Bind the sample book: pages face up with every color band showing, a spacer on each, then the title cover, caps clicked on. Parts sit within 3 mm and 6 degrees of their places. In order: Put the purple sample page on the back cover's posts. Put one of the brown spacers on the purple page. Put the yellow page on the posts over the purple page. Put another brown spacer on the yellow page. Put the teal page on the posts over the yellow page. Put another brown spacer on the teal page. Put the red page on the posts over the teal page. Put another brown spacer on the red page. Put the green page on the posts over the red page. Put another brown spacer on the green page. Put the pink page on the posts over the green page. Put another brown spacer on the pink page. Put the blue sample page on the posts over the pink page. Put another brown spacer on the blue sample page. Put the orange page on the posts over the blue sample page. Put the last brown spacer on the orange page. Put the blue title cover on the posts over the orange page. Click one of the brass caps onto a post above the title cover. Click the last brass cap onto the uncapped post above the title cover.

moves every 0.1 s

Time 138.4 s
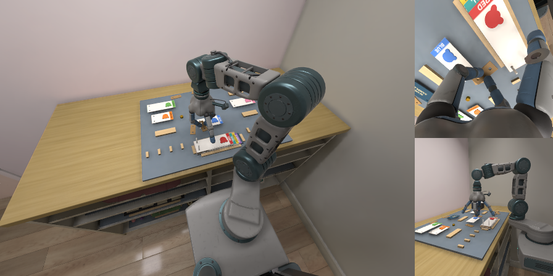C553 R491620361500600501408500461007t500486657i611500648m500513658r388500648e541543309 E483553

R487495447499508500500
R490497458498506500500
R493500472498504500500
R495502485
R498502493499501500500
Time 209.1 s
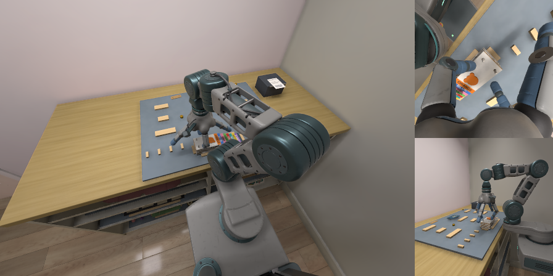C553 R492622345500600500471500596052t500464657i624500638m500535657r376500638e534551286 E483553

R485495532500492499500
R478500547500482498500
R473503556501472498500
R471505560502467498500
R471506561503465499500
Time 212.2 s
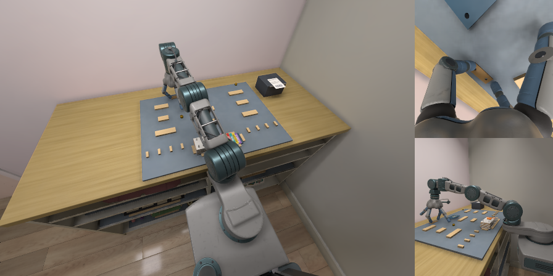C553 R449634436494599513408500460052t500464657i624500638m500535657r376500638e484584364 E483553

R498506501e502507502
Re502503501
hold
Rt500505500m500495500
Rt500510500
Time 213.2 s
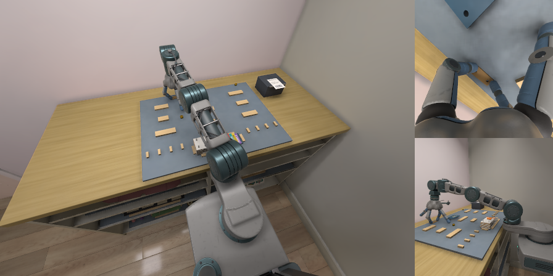C553 R449636436494599513408500460043t500470657i623500639m500532658r376500639e484586365 E483553

Ri493500506r506500505
Rr506500505
hold
Ri497500502r506500505
Ri496500503r505500504
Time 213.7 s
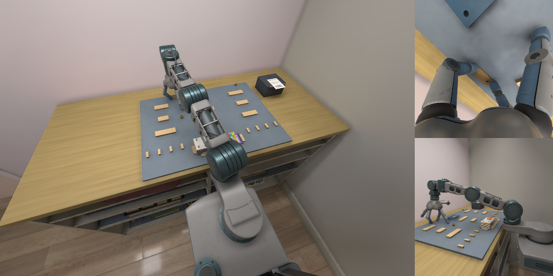C553 R449636436494599513408500460043t500470657i617500644m500532657r384500645e484586365 E483553

R501500499
R502500497498500500500i495500503r501500501
R503500495497500499500
R503501493496500498500
R503500489495500498500r497500497
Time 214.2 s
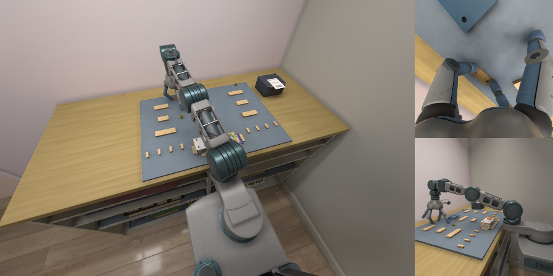C553 R450636434496599509408500460043t500470657i611500648m500532657r387500647e484586365 E483553

R505500488495500498500e493497495
R506500490495500498500e493497494
R504500490496500498500r503500502e496497497
R504498493497500498500e502497499
R504493495e504496500
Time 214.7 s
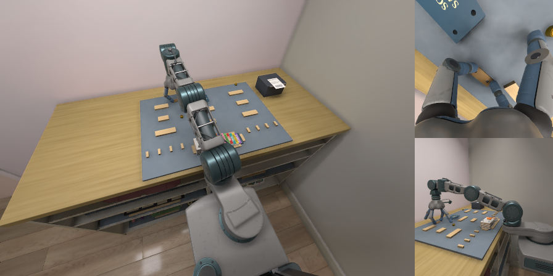C553 R453635429499600502408500460043t500470657i611500648m500532657r387500647e483584363 E483553

R502488496e503495499
R501486495
R502486496500501500500
R503486496500502500500
R502486495500503500500
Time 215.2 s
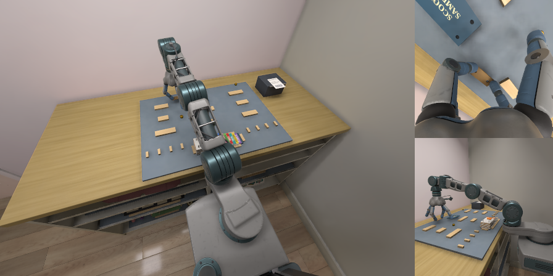C553 R454628426499600501408500461043t500470657i611500648m500532657r388500648e484580362 E483553

R502487495499503500500
R502487495500504500500
R502488496500505500500
R501488494500505500500
R501490495500505500500
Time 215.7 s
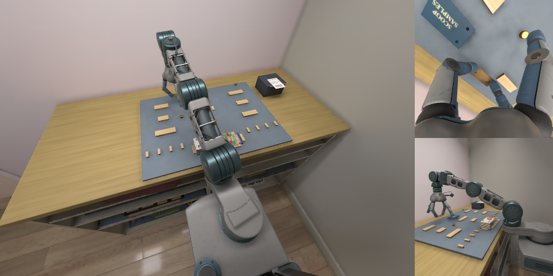C553 R454622424499600501405500468043t500470657i611500648m500532657r388500648e484578361 E483553

R502492494500506500500
R503493490499507500500
R504494486499508500500
R506495484500509500500
R507496481500511500500
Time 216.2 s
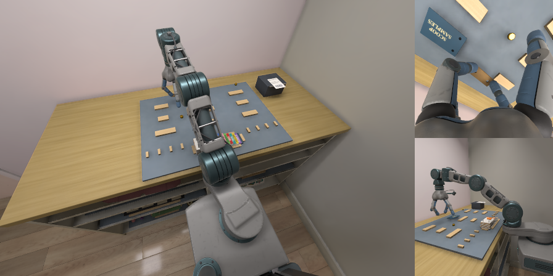C553 R456618418499600501402500482043t500470657i611500648m500532657r388500648e486567353 E483553

R508497478500512500500e501475471
R510499474500514500500
R511500468500516500500
R515500463499519500500
R516500458499522499500
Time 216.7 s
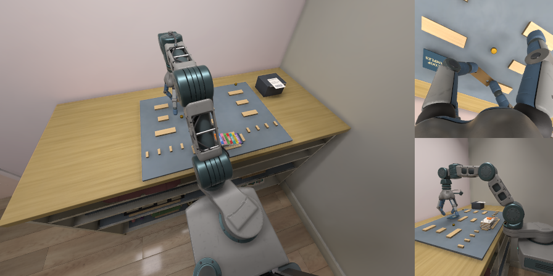C553 R462618403499600501400499510043t500470657i611500648m500532657r388500648e488553335 E483553

R518500451499526499500
R520499444499530500500
R522499440499532500500
R523500438499533499500e506489437
R523500437498533499500
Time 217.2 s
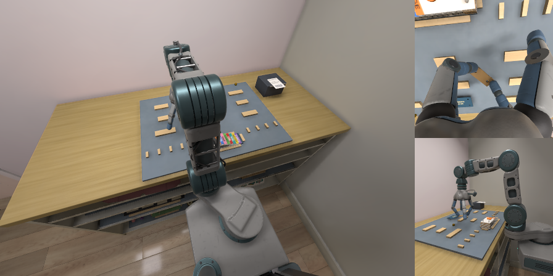C553 R472618374500600502420499560043t500470657i611500648m500532657r388500648e493544305 E483553

R523499436498533500500
R523500440498532500500
R521501445498530499500
R516503455498524499500
R511505470499516500500
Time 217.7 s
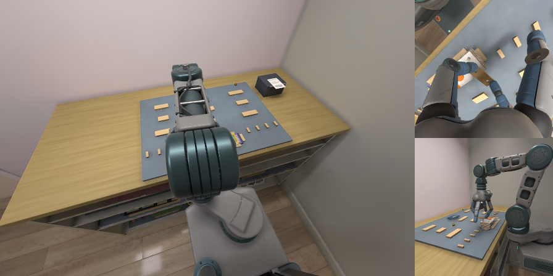C553 R483618347500600501460499592043t500470657i611500648m500532657r388500648e495546274 E483553

R506505484499509500500
hold
R501500499
hold
hold
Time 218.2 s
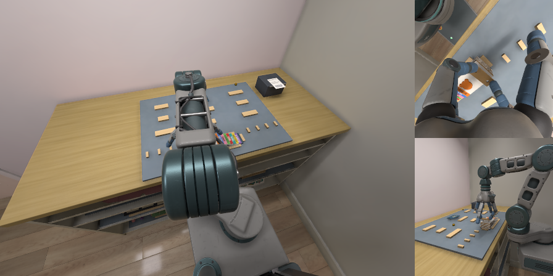C553 R485620341500600501471499596043t500470657i611500648m500532657r388500648e495547269 E483553

hold
hold
hold
hold
R501500500
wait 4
R500500500500501500500
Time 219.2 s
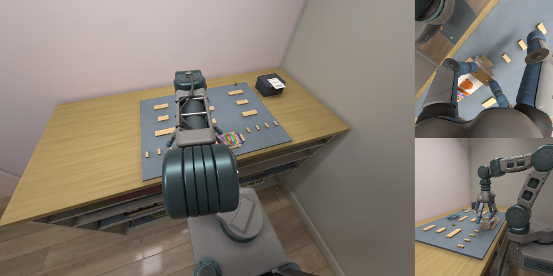C553 R485620341500600500471500596043t500470657i611500648m500532657r388500648e495547269 E483553

R499501500
R500503500
R500505500
R500505500
R500505500
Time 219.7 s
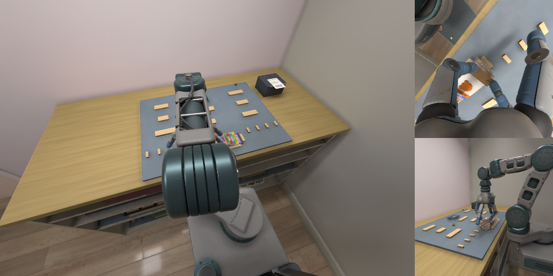C553 R485622341500600500472500596043t500470657i611500648m500532657r388500648e495547269 E483553

R500505499
R500505500
R500504500
R500503500i502500499m500496499r499500499
Rt500500499i506500496m500499499r494500496
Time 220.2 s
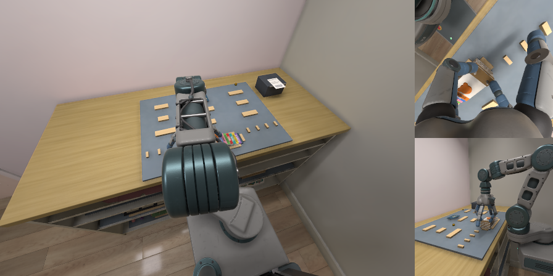C553 R485624340500600500472500596043t500470657i612500647m500532657r388500648e495547270 E483553

Rt500496500i509500494m500502500r489500492
Rt500495500i509500493m500503500r489500491
Ri508500493
hold
hold
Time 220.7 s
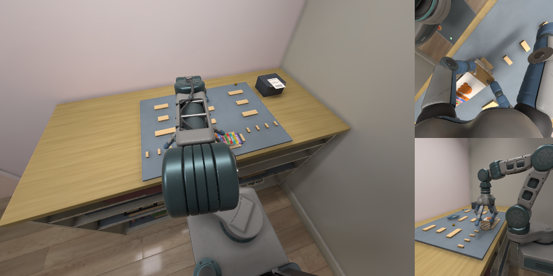C553 R485624340500600500472500596051t500465657i623500639m500534657r377500639e495547270 E483553

hold
R500493500
R500486502
R500487510
R500492521
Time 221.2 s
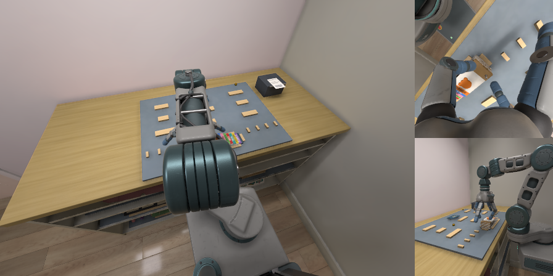C553 R485619343500600501472499596051t500465657i624500638m500535657r376500639e495547271 E483553

R499498538
R499502551
R499505561500500500500
R499507565
R499507567
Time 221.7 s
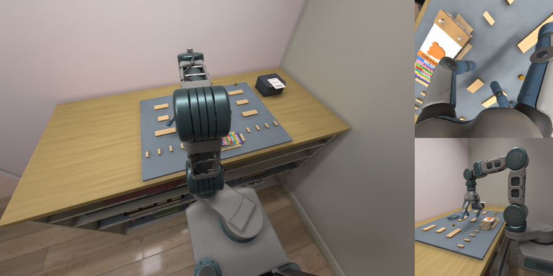C553 R484621372500600499472501596051t500465657i624500638m500535657r376500638e495543299 E483553

R499507567
R499507567
R498507567
R498507567
R499507566e500531561
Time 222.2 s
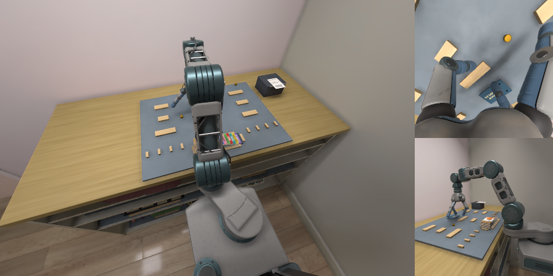C553 R483624403500600499472501596051t500465657i624500638m500535657r376500638e495551333 E483553

R499508561
R498508554
R499508539
R500508524
R500504511
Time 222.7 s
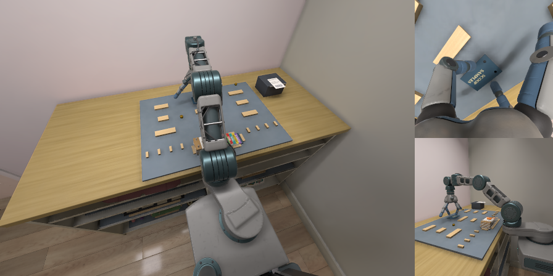C553 R482628428500600499471501596051t500465657i624500638m500535657r376500638e496568357 E483553

R500501504
hold
hold
hold
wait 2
R500504500
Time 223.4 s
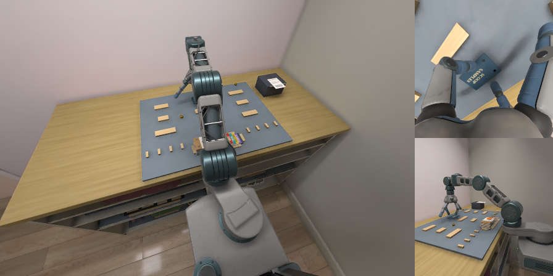C553 R483629428500600500471500596051t500465657i624500638m500535657r376500638e497568358 E483553

R500509500
R500511500
R500509500
R500505499
R500502499
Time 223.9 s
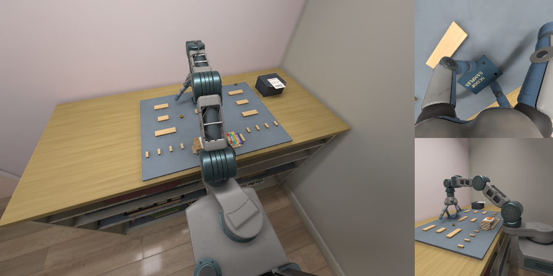C553 R483633428500600500472500596051t500465657i624500638m500535657r376500638e496568357 E483553

hold
Rt500505500m500495500
hold
Rm500495500
Rt500505500m500495500
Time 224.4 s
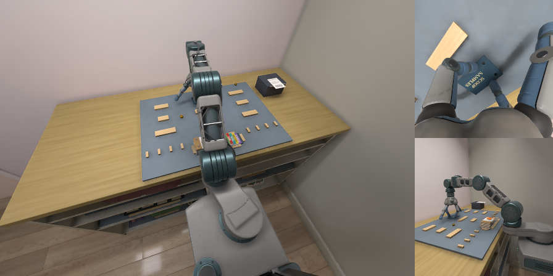C553 R483633428500600500471500596043t500469657i624500638m500531658r376500638e496568357 E483553

Rt500501499m500498499
Rt500503499i498500502m500495498r502500502
Ri497500503r504500503
Ri496500504r505500504
Ri494500505r505500504
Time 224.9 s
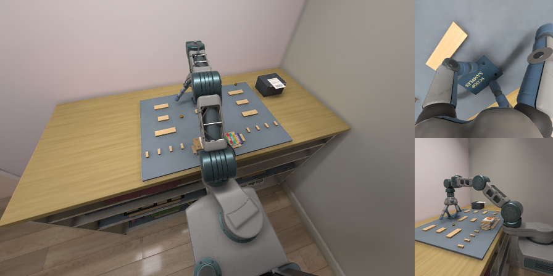C553 R483633428500600500471500596043t500469658i621500640m500531658r380500641e496568357 E483553

Ri493500505r507500505
Ri493500505r506500505
Ri494500504r506500504
R500496500
R500489500
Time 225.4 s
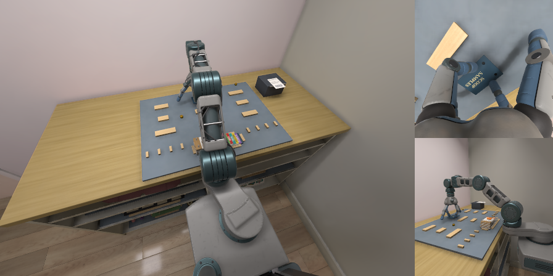C553 R483632428500600500471500596043t500469658i612500647m500531658r388500647e496568357 E483553

R500482499
R501479496
R501478492
R502479487
R502482481
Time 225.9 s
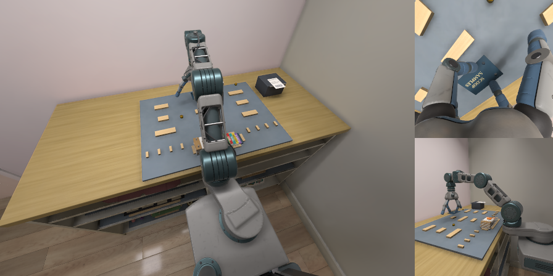C553 R483621424500600500472500596043t500469658i612500647m500531658r389500648e497565354 E483553

R503486476
R503491470
R504495465
R504498458
R505499451e494479452
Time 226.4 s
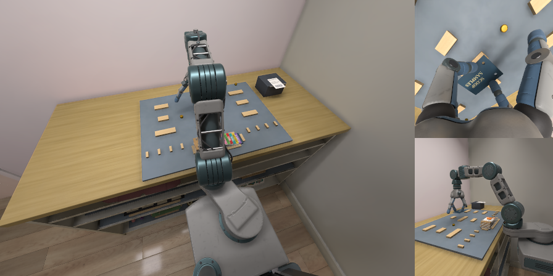C553 R485618408500600501471499596043t500469658i612500647m500531658r388500648e497552337 E483553

R505499445e494480446
R506499439
R507500437
R507500436
R506499436
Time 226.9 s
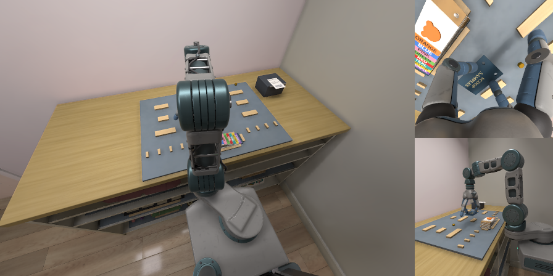C553 R488618377499600501471499596043t500469658i612500647m500531658r389500648e495544305 E483553

R507499436498501499500
R507500439
R506501444
R505503456
R504505471
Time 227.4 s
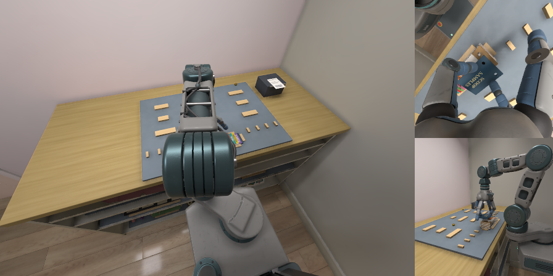C553 R491619346500600501472499596043t500469658i612500647m500531658r389500648e495546275 E483553

R502505484
hold
hold
hold
R500501500
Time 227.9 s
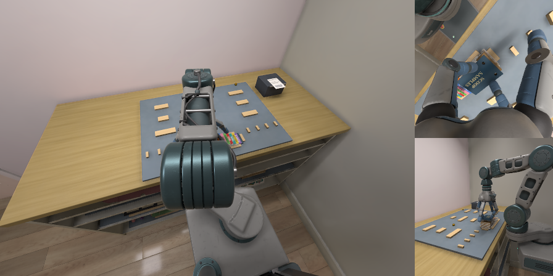C553 R492620343500600500472500596043t500469658i612500647m500531658r388500648e494547271 E483553

R500503500
R500505500
R500505500
hold
hold
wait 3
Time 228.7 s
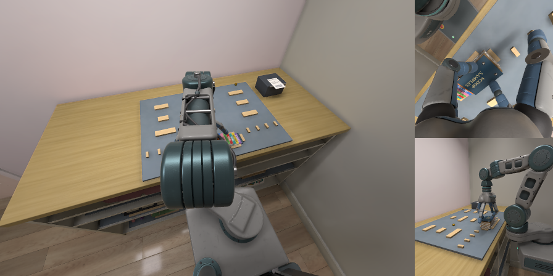C553 R491622343500600500472500596043t500469658i612500647m500531658r389500648e494547272 E483553

R500503501
R500506500
R500505500t500501499i503500499m500497499r497500498
Rt500498500i507500496m500501500r493500495
Rt500496500i510500493m500504500r491500494
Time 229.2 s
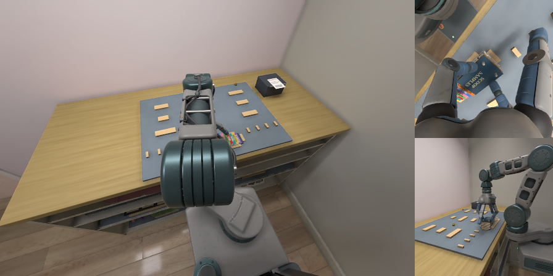C553 R491623343500600500472500596044t500468657i616500645m500531657r385500645e494547272 E483553

Ri509500492m500505500r492500494
Rm500504500r493500494
hold
hold
hold
R500493501t500512500m500488500
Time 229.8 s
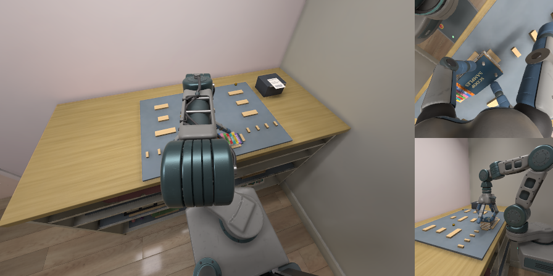C553 R491623343500600500472500596052t500465658i624500638m500535658r376500638e495547272 E483553

R499485503500499500500
R492483514500497500500t500513500m500488500
R485487527500494500500t500503499m500495499
R477496541500490500500t500504499i497500502m500494498r503500503
R472504549500486501500i500500499m500497499r500500499
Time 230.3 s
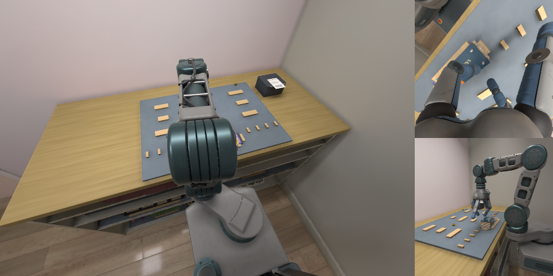C553 R486617353501600500464501593026t500478657i623500639m500522657r376500639e495544283 E483553

R469509554500484501500t500504499i498500502m500496498r502500502
R468511555501484501500i496500504m500497499r503500502
R468512555501484501500t500499500i501500500m500499500r499500499
R469513554501484501500t500501500i497500502m500499500r501500501
R472517549501485501500i499500501m500499500r505500504e484515549
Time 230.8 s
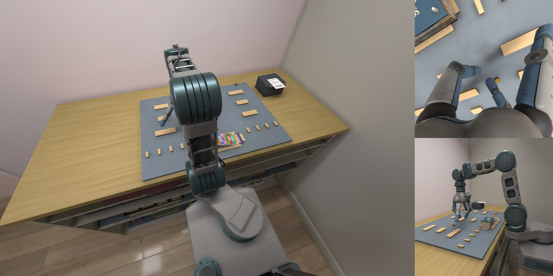C553 R471622379501600499441501581019t500480656i621500641m500519656r378500640e491546315 E483553

R477521540501487501500t500501500i497500503
R485521525502490501500t500499500i503500497m500501500r498500498
R494518513502494501500t500498501i504500496m500503502r494500495
R499510504t500498501
R500503500501499500500
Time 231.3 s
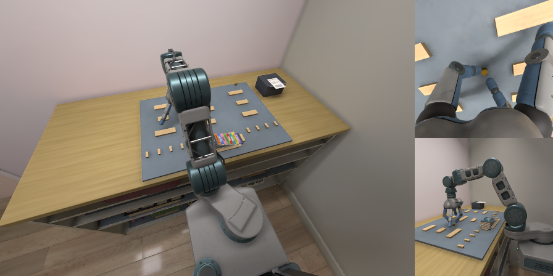C553 R462631393500600500428500569021t500480657i622500640m500520657r378500640e486551327 E483553

R500500500
R500500500500500500500
hold
hold
hold
R500504500
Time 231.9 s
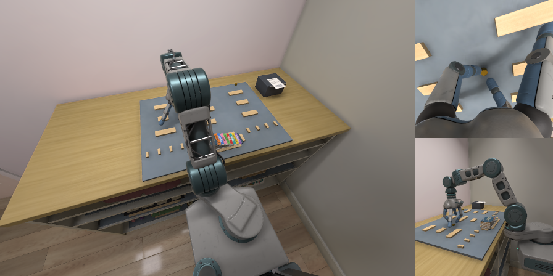C553 R462632394500600500427500569023t500480657i624500639m500521658r376500638e486551327 E483553

R500508500
R500510500
R501510500
R500506500
R500502500
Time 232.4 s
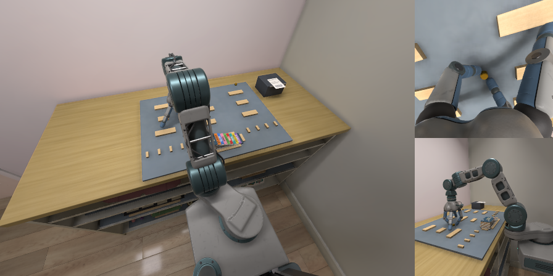C553 R462636394500600500427500569022t500480657i624500639m500521658r376500638e485552328 E483553

hold
Rt500505500m500495500
hold
Rt500505500m500495500
Rt500505500m500494500
Rt500501499m500496498r501500501
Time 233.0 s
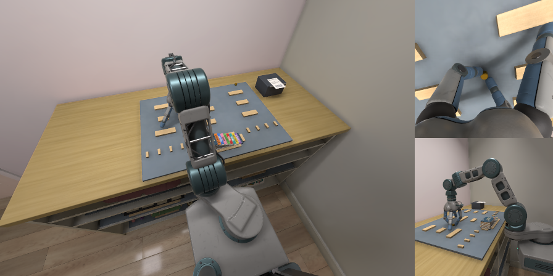C553 R462636394500600500427500569015t500485658i624500639m500518659r376500638e485552328 E483553

Ri499500501r502500502
Ri498500502r503500502
Rr502500502
Ri498500502m500498499r502500502
Rr504500503
Rr502500502
hold
R500499500r501500501
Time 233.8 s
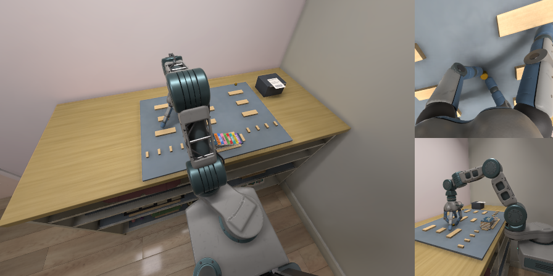C553 R462636394500600500427500569015t500483657i621500641m500517657r381500642e485552328 E483553

R500497500r501500500
R501493499r499500499
R503488495500499500500r500500499
R509484482500494500500r501500501
R516482467500489500500
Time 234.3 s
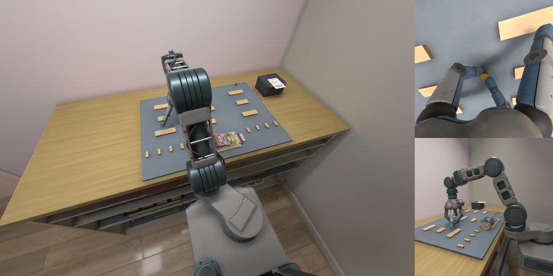C553 R464632390500600500425500566015t500483657i621500641m500517657r381500642e487549324 E483553

R523482453500482500500
R527483446500477500500
R529483442499474500500
R529484442499474499500
R527486445499475499500e514504441
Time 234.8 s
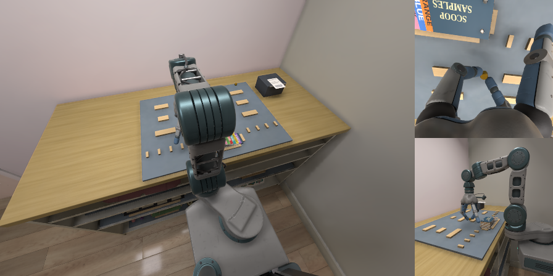C553 R477623363499600501405499531015t500483657i621500641m500517657r382500644e497543294 E483553

R524489451499478499500
R518495464498484499500
R512499478498490499500
R506501490
hold
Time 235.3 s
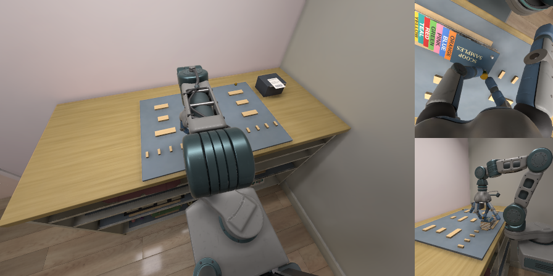C553 R485620346500600500400500506015t500483657i621500641m500517657r382500644e501547276 E483553

R500500499
hold
hold
hold
hold
R500503500
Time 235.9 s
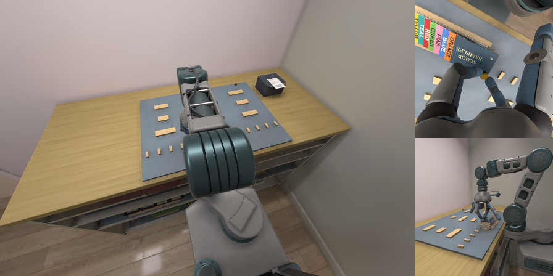C553 R485620346500600500400500507015t500483657i621500641m500517657r382500644e501547276 E483553

R500506500
R501505500
hold
hold
R500500500
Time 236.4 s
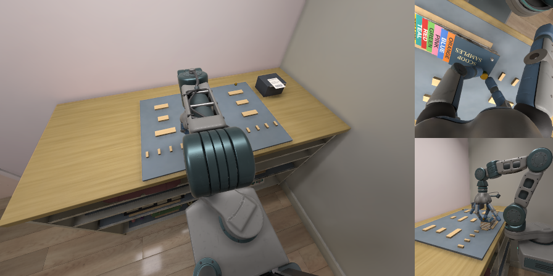C553 R486622346500600500400500507015t500483657i621500641m500517657r382500644e501547277 E483553

R500500500500499500500
hold
R500500500
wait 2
R500501500t500505498i499500501m500494497r501500500
R500502500i498500501r502500501
Rt500501499i499500500m500498499r501500500
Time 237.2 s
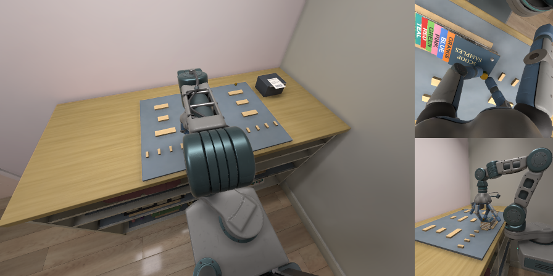C553 R486622346500600500400500506014t500484657i620500642m500517657r383500644e501547277 E483553

Rt500498500i501500499m500502500r499500500
Rt500496500i501500500m500503500
Ri498500502m500503500
Ri501500500
Ri502500498r497500497
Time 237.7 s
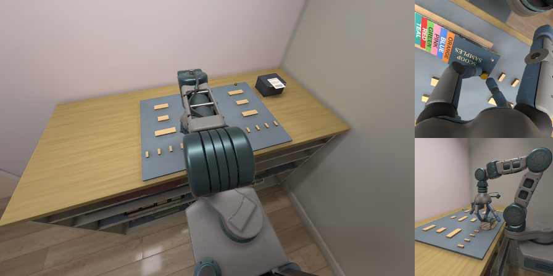C553 R486622346500600500400500506021t500481657i619500642m500520657r382500644e501547277 E483553

R500496500i504500497r495500496
R500492500t500504500i503500497m500495500r494500494
R500491500
R500494500m500495500
Rt500504500i501500499m500495500
